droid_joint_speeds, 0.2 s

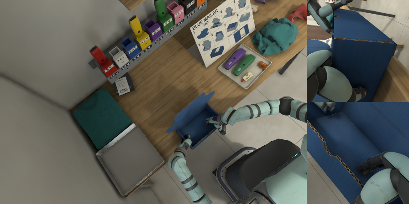R joints 47 13 -52 96 61 -100 87, 408 76 27, -31 15 -94, 92 31 -26, 79, tips 13 -8 104, 18 84 105, 4 84 104. L joints 7 24 6 107 90 -83 -67, 459 251 29, 57 -6 -82, -9 99 -14, 3, tips 8 -32 102, 15 -48 104, 4 -49 105. Torso joints 259. Base. Camera 245 323 1268, 38 -5 -92, -56 -81 -19

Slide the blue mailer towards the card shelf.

[0.01, -0.01, 0.00, -0.03, 0.00, 0.01, -0.01, 0.02, 0.000, 0.000, 0.000, 0.000, 0.000, 0.000, 0.000, 0.000, 0.000, 0.01, 0.01, -0.01, 0.00, -0.01, -0.01, 0.02, 1.00, 0.000, 0.000, 0.000, 0.000, 0.000, 0.000, 0.000, 0.000, 0.000, 0.002, 0.000, 0.000, 0.00]
